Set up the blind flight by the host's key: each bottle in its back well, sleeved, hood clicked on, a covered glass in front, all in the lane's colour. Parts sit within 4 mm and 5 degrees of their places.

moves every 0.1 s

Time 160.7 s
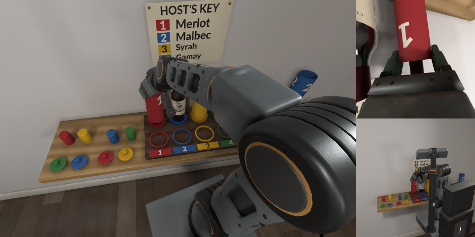C551 R476601365459575552422501438066e530536266

R500510500
R500505499
hold
R500501500
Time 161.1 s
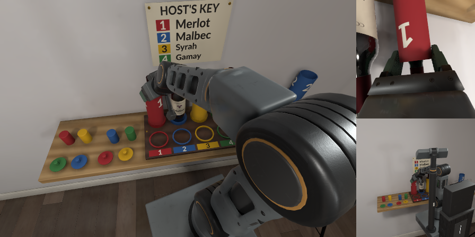C551 R476603365459574553422501438066e529536266

hold
hold
R500501500499500500510
R500501500499500500508
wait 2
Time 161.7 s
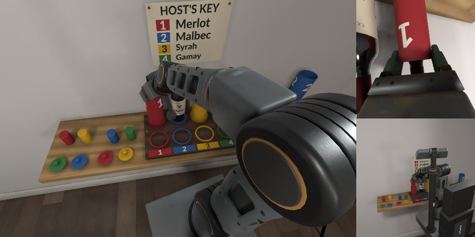C551 R476603365459574552422501438068e529536266

hold
R500500500500500500500
hold
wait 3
R500493500
